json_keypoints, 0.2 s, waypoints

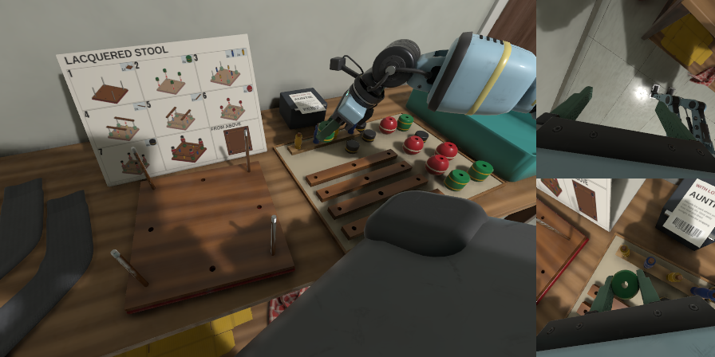R 494 -475 100, 45 21 -87, 43 -90 0, 38. L 303 548 156, 0 0 -100, 0 -100 0, 110. Base. Head -39 47. Camera 192 -50 463, 53 -43 -73, -63 -78 0
{"right": {"points": [440.0, -500.7, 204.7, 481.2, -449.2, 100.3, 506.3, -501.7, 100.5]}, "left": {"points": [302.9, 547.6, 276.1, 303.1, 482.6, 156.1, 302.9, 612.6, 156.1]}, "base": [0.0, 0.0, 0.000], "head": [-0.679, 0.819]}

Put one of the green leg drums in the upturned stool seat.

{"right": {"points": [467.9, -428.3, 263.4, 517.7, -393.2, 159.6, 526.3, -411.2, 159.5]}, "left": {"points": [303.8, 547.5, 276.9, 304.0, 482.5, 156.9, 303.8, 612.5, 156.9]}, "base": [0.2, 0.3, 0.001], "head": [-0.678, 0.819]}
